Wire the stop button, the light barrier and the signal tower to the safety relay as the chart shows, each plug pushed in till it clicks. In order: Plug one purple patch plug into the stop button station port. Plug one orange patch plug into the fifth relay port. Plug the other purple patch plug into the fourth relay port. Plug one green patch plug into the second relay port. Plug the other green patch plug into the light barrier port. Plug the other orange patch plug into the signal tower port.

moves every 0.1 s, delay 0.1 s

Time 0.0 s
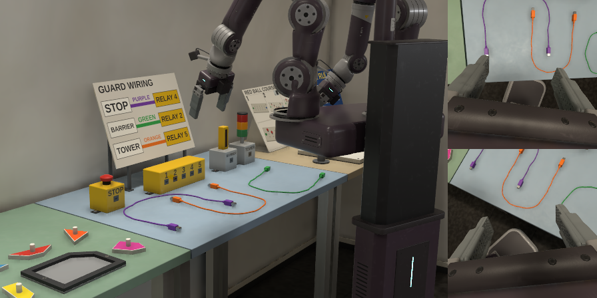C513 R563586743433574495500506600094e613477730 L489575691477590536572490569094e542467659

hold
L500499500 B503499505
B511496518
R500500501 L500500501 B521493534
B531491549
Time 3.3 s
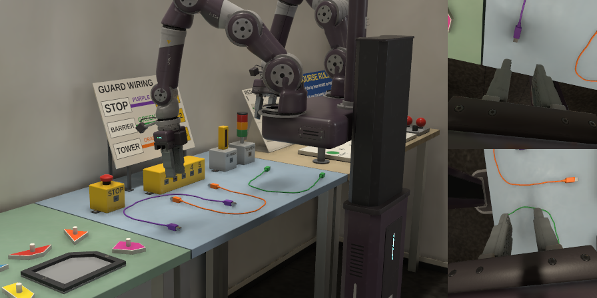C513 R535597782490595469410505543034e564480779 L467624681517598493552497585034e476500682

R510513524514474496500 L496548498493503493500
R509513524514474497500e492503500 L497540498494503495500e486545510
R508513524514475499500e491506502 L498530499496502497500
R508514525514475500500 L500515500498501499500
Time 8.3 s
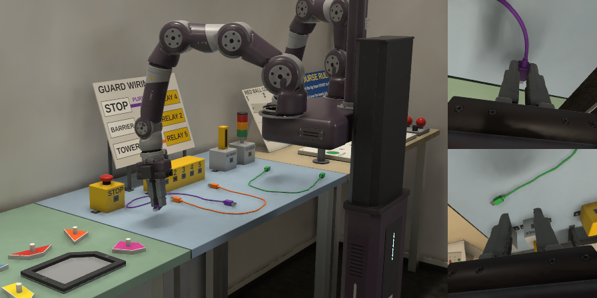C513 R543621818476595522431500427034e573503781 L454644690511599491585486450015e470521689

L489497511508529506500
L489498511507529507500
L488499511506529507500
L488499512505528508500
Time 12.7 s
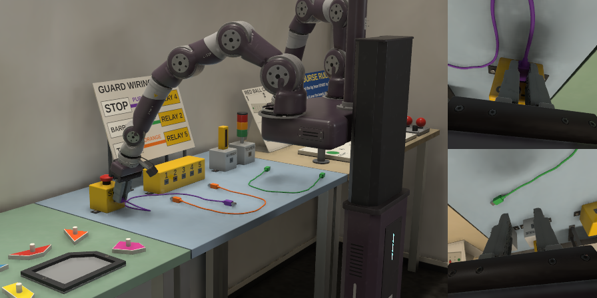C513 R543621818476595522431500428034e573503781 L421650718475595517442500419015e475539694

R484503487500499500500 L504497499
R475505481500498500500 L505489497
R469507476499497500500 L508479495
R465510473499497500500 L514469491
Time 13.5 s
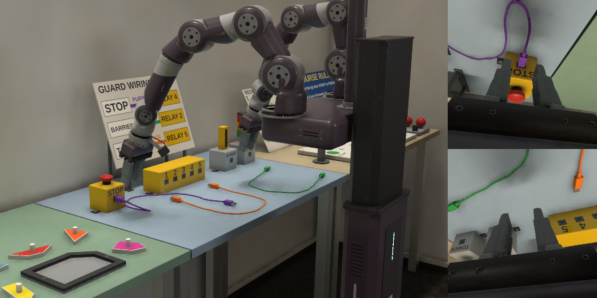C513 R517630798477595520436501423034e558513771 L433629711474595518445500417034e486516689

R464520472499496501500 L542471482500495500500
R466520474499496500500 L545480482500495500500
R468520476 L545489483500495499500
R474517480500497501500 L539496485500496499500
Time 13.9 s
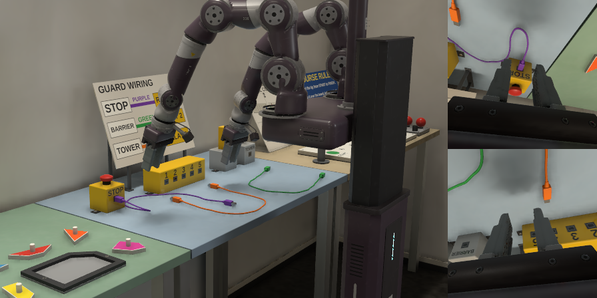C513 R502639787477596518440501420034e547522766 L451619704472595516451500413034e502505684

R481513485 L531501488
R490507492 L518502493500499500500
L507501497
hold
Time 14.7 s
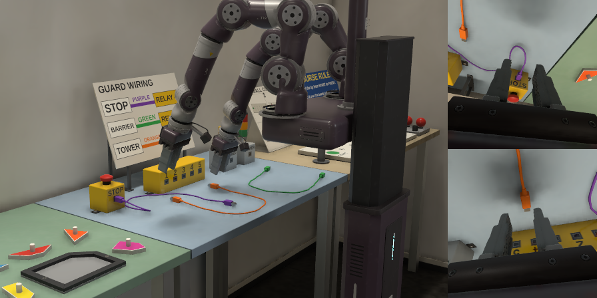C513 R496647783476596517442500419034e541530764 L459620701471595515453500412034e509505682

R496522498
R498520498500501501500
R500517499
R501513500
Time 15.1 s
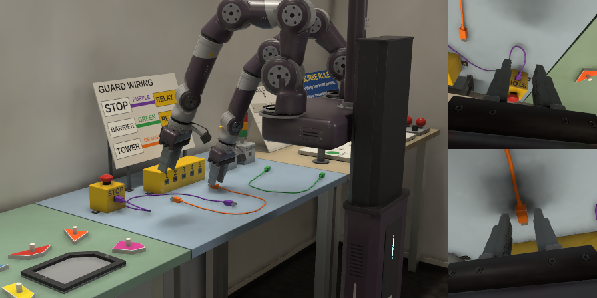C513 R494656782477596517440500420034e540539763 L459620701471595515453500412034e509505682

R501508500
R501503500
R501501500
hold
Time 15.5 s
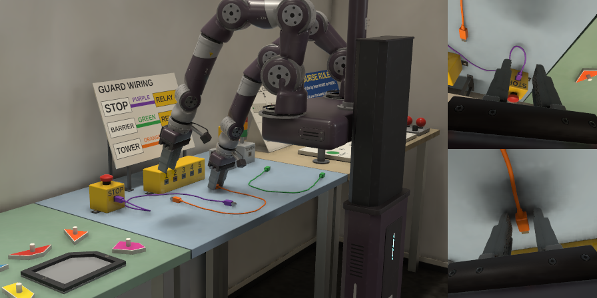C513 R494658782476596517440500420034e541542763 L459620701471595515453500412034e509505682

R501499500500500500466
hold
hold
hold
R501498500
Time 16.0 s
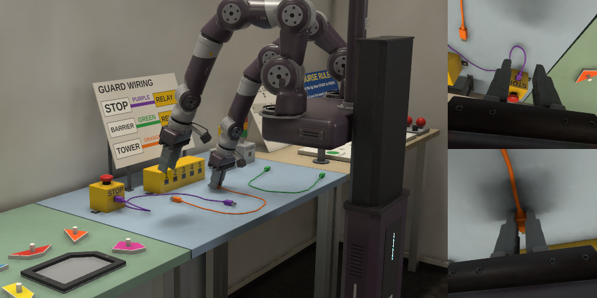C513 R494658782476596517440500420015e540542763 L459620701471595515453500412034e509505682

R501492501
R501484503
R501478508
R500476515
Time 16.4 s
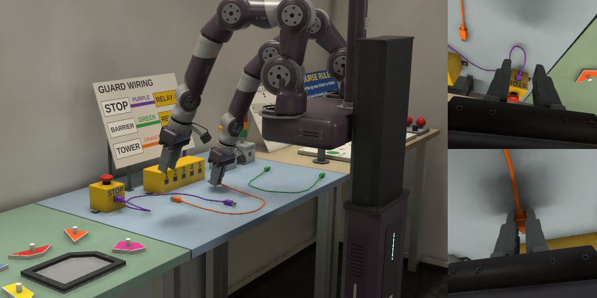C513 R494652784476595517440500420015e541536765 L459620701471595515453500412034e509505682

R499483523500499500500
R499493527
R497502524
R496506517
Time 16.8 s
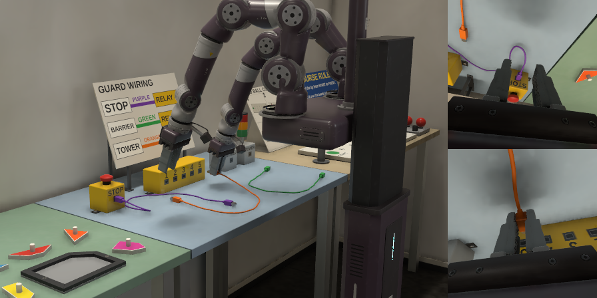C513 R493649794476596517441499419015e537532772 L459620701471595515453500412034e509505682

R497504508
R499500502
hold
hold
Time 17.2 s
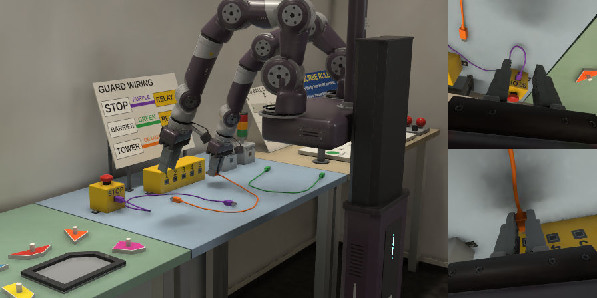C513 R492650796476596517441500419015e537533773 L459620701471595515453500412034e509505682

R498500503
R494500506
R492499507
R491499506
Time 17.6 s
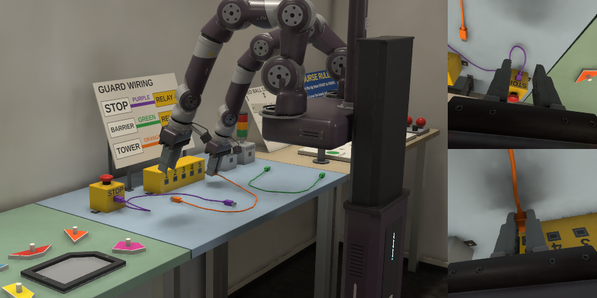C513 R489650798476596517441500419015e534534775 L459620701471595515453500412034e509505682

R493499505
R494499505
R495498505
R495498504
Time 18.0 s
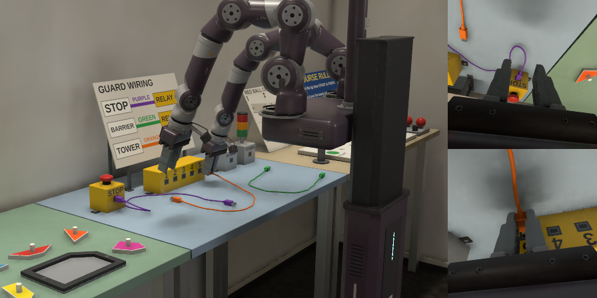C513 R486650800476596517441500419015e531534777 L459620701471595515453500412034e509505682

R495499504
R495500505e491500506
R494499505e491500506
R492499506
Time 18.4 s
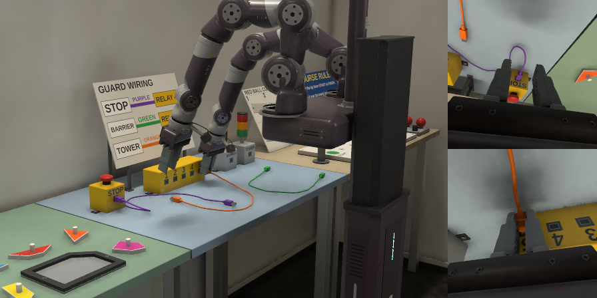C513 R484650801476596517441500419015e528533779 L459620701471595515453500412034e509505682

R491500507
R490500508
hold
hold
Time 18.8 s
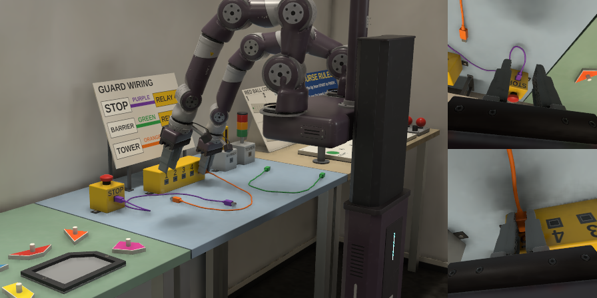C513 R483650802477596517441500419015e527534780 L460620700471595515453500412034e509505682

R498499502
R502499499
R503499498500500501500
R503499498
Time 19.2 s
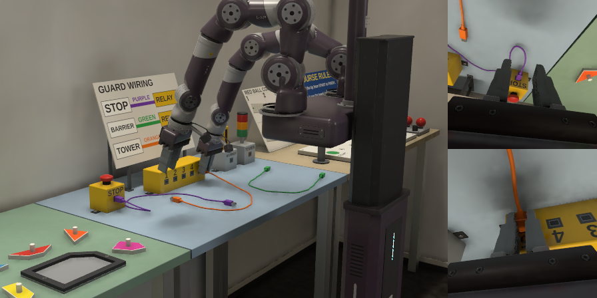C513 R483650802476596517441499419015e528534779 L459620701472595515453500412034e509505682

hold
hold
R503499498500500500519 L506500504500506500500
R504498498 L511501509500513500500e507505500
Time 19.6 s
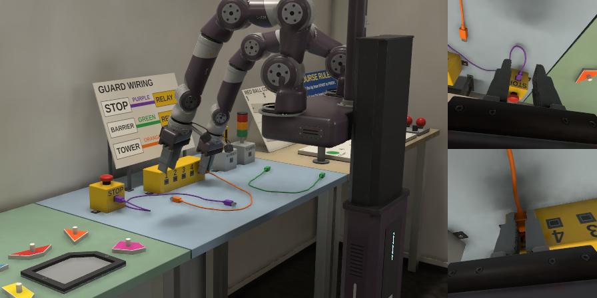C513 R483650802476596517441499419029e528534779 L460620702472595516450500413034e510505681

R505489497 L515501512500519500500e507504500
R508480497 L517502515500524500500e505504501
R515471496 L518503516500527499500e502504502
R523466497500501500500 L518504516500528499500e498503503
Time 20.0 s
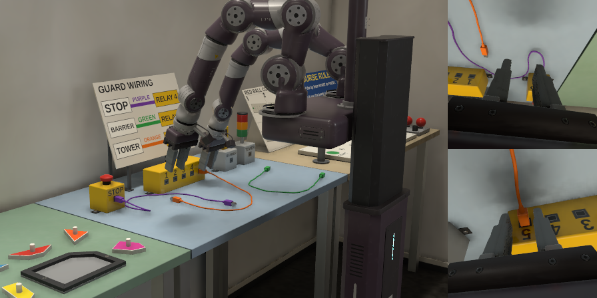C513 R486643801475595517441499419034e531526778 L466621708479595524425500434034e512507682

R532464499500502500500 L519504515499529500500e495502505
R538465503500503500500 L518504514499529500500e492501507
R542469507500504499500 L517504513500529500500e490501508
R544473511501504499500 L517504513500529500500e488501509
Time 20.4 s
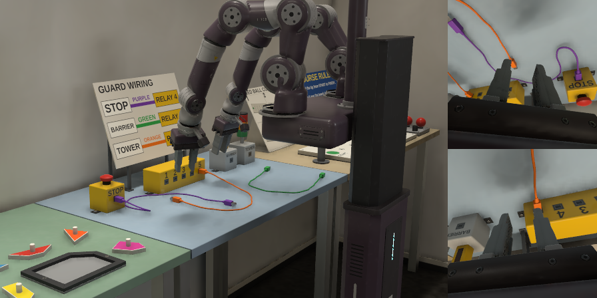C513 R501628803475595518438499421034e544511777 L474624714492595529404500472034e509507685

R546479514501504500500 L516504513500529500500e487500511
R548483516500503500500 L516505512499529500500
R549488517500503499500 L516505511499529501500e492504512
R550492518501503499500 L516505511500529501500e493504511
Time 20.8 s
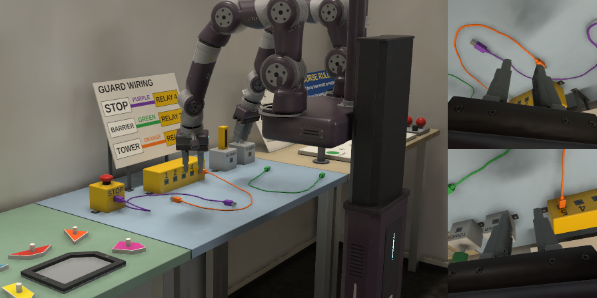C513 R520620809476595520435499424034e559503779 L480626719505596528401500516034e505508689

R548496518501503500500 L515505510500529500500
R546499516501503499500 L515505509499529500500
R538501512501503499500 L514505510499528501500
R529502509 L514506509500528501500
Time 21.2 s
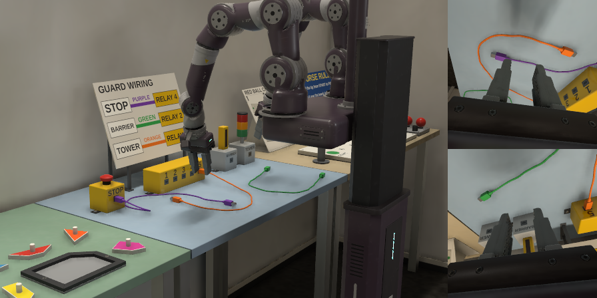C513 R538620816476595522432500427034e570501781 L486629724516596523417500556034e503510695

R517501505 L514506509500529500500
R507500501 L514506509500529500500
L513507509500528501500
L513507508500528501500
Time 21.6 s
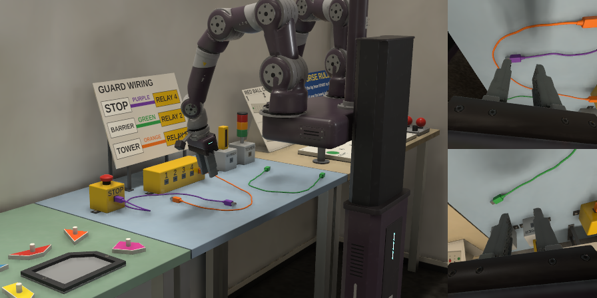C513 R542620818476595522431500427034e573501782 L492632728523596514448500586034e503514701

L514507508500529501500
L514507509500529501500
L513507509500529501500
L513508509500528501500
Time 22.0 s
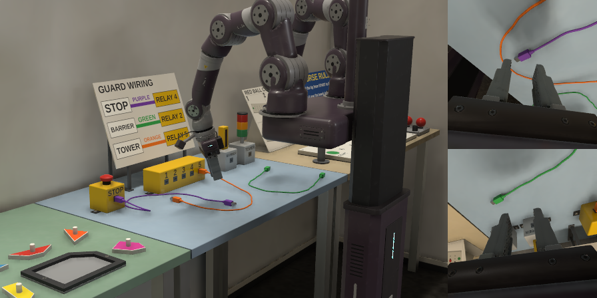C513 R543620818477595523431500427034e573501782 L498635732526597502490500599034e505518708

L513509509501528501500
L513509510501528501500
L513509510501528501500
L513509509501526501500e511511513
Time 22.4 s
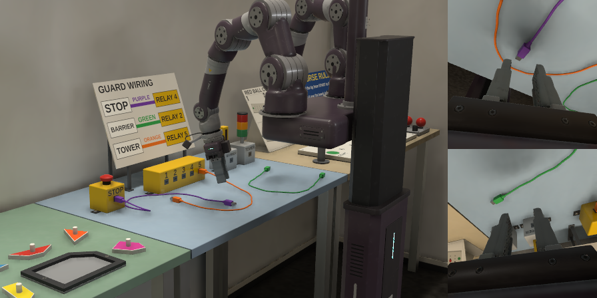C513 R542620818477595523431500427034e573501782 L503639737523597492532500595034e509522715

Re500500502 L511509508501522500500e510512510
L509507506500516500500
L505503504500509500500
L502501501
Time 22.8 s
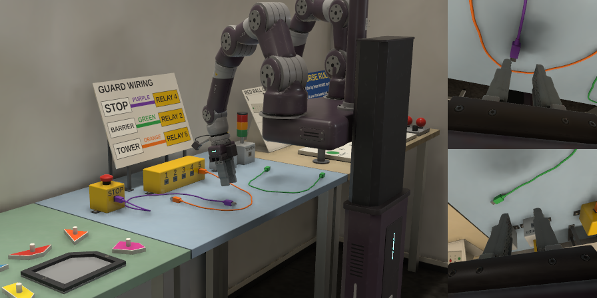C513 R543620818477595523431500427034e572501782 L507643740521597486555500584034e512526719

hold
hold
hold
hold
L500499498
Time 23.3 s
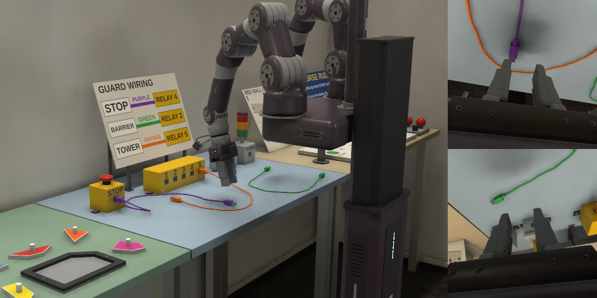C513 R543620818477595522431500427034e572501782 L507643740521597487555500584034e512526719

hold
hold
R500499498
hold
hold
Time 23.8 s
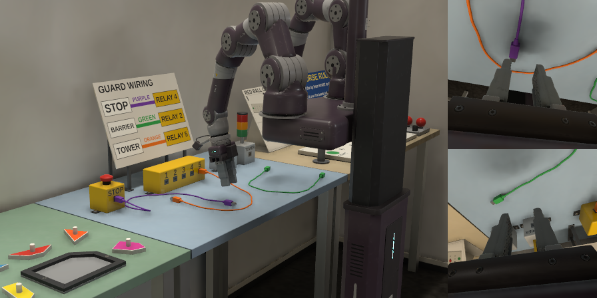C513 R542620817477595522431500427034e572501782 L506643740521597487555500584034e512526719

L499507494
L498515490500501501500
L497521490501503501500
L497523492501503501500
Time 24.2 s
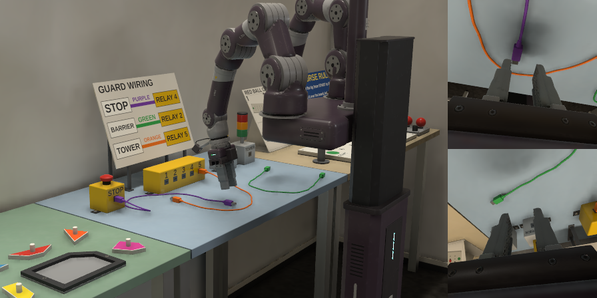C513 R542620817477595522431500427034e572501782 L506647737520597486556500583034e510530719

L498521494
L499517497500501500500
L500513499
L501509499501500501466
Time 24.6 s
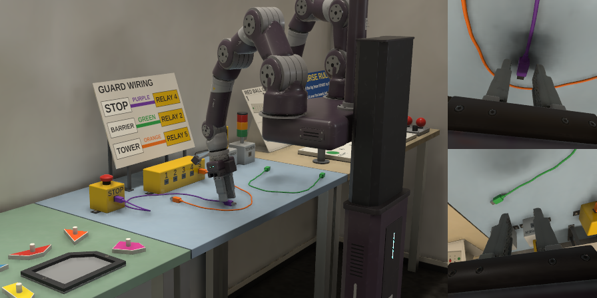C513 R542620817477595523431500427034e572501782 L505656735520597486558500581034e509537720

L500504499501500501500
hold
hold
L501498499
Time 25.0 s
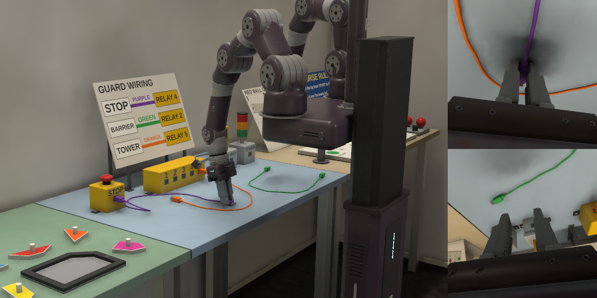C513 R542620817477595522431500427034e572501782 L505658735519597486558500581015e509538720

L500492500500497500500
L500485502499493500500
L499483504498485501500
L499484505497478502500
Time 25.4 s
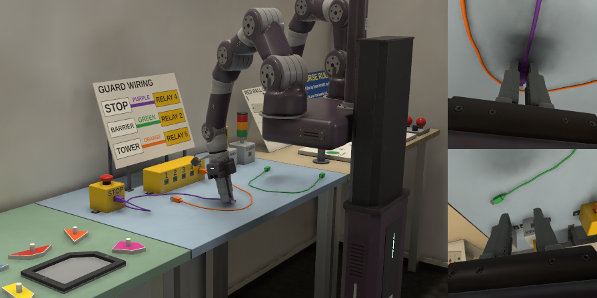C513 R542620817477595522431500427034e572501782 L505654736520597487552501586015e509534719

L498486508497474502500
L498487510497472503500
L497489511497471503500
L497490511498471503500
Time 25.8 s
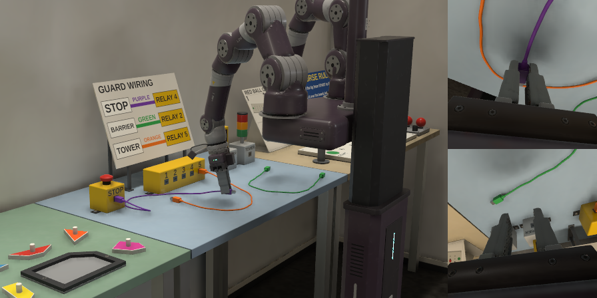C513 R542620817477595522431500427034e572501782 L504648740520598491514507599015e509529720

L497491512499471504500
L496492513499471504500
L496493514499471504500
L496494514500471504500
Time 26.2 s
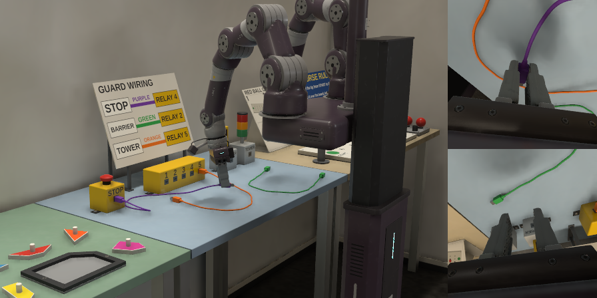C513 R542620817477595522431500427034e572501782 L502645746517598497470509595015e510526720

L496495514500472504500
L495495514501471504500
L495496515502471504500
L495496516502471504500
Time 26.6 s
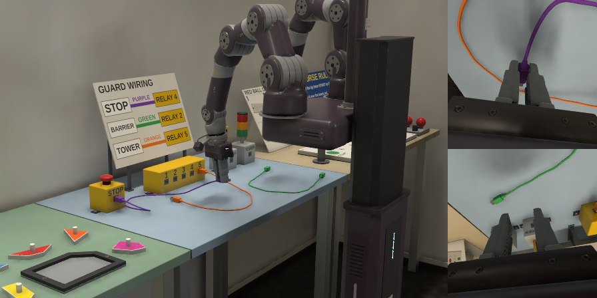C513 R542620818477595522431500427034e572501782 L500643753511599503433505574015e511524722

L495497516502471504500
L494497516503471504500
L495498516503471503500
L495499516503471503500
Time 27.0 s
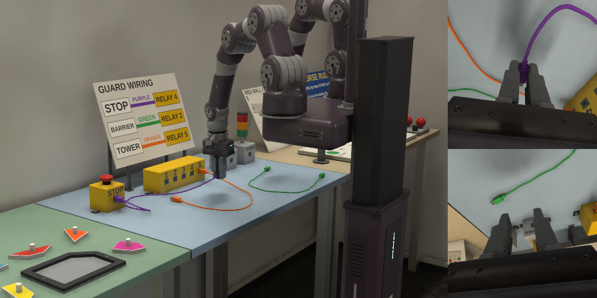C513 R542620818477595522431500427034e572501782 L497642760502600509408499538015e512524725

L493499517504471503500
L494500518505471503500
L494500518505470502500
L493501517505470501500
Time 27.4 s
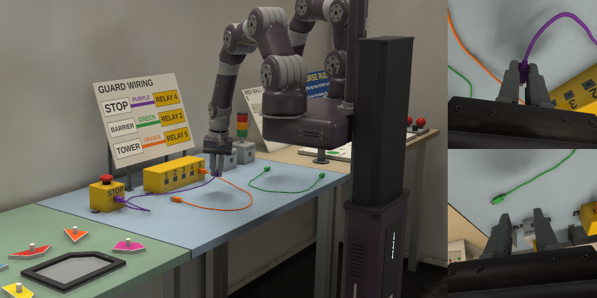C513 R542620818477595522431500427034e572501782 L495642768493599514400494496015e514525729

L493502517505471501500
L492503518505471501500
L492505519505470500500
L492505519505471500500
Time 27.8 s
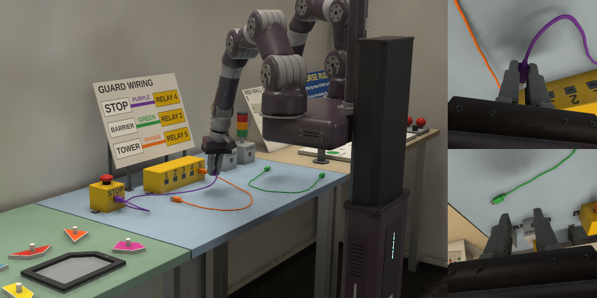C513 R542620818477595522431500427034e572501782 L491644776486598515412494454015e515531731

L491506518505473499500
L491508517505475499500
L491510515504481499500
L491509513502489500500
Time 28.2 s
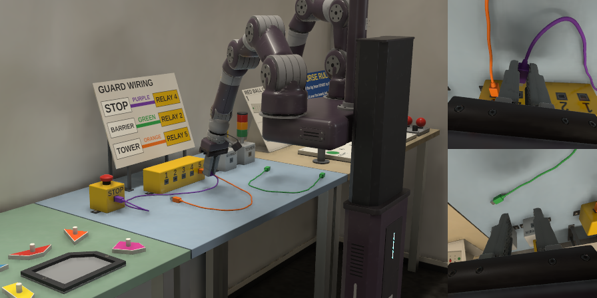C513 R542620818477595523431500427034e572501782 L487648784481597515436499423015e515540734

L495505506501495500500
L499501501
hold
hold
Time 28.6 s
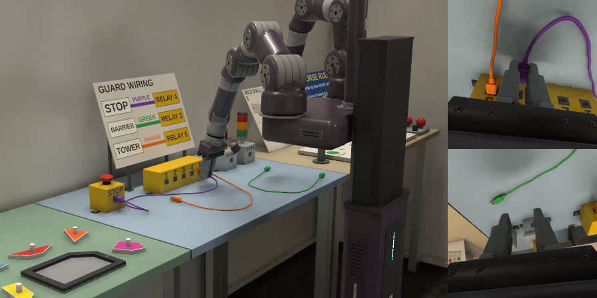C513 R542620818477595522431500427034e572501782 L485650787480597515441500419015e515543735

L496499501500500499500
L492500504499500498500
L490500506
R500499499 L490499506500500499500
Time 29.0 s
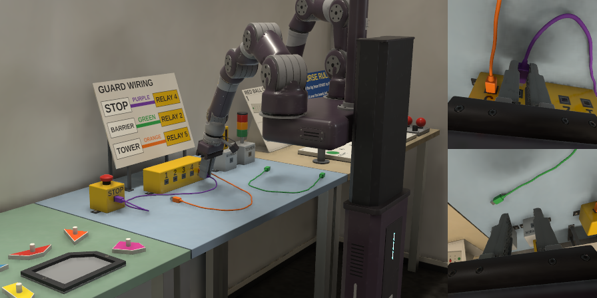C513 R542620818477595522431500427034e572501782 L483650788482597513441500419015e513545736

L492498504
L493499503500500500500
L494499504
L494499503
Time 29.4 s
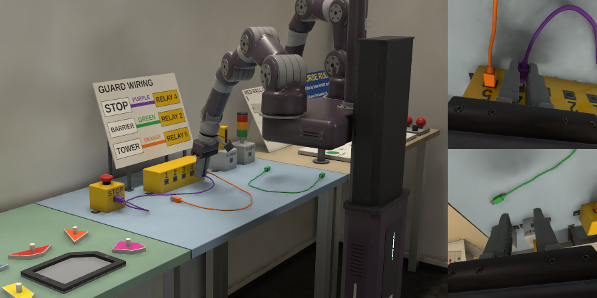C513 R543620818477595522431500427034e573501782 L480650791482598513441500419015e511547737

L494499503
L494499504
L493499504
L491499505
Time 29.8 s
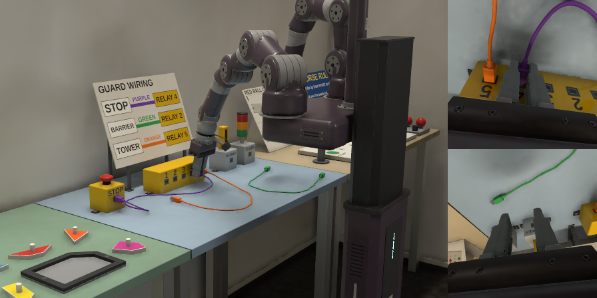C513 R543620817477595523431500427034e572501782 L477650792482598513441500419015e510549737

L490499506
L490499507
L492499505e500509498
L493499504
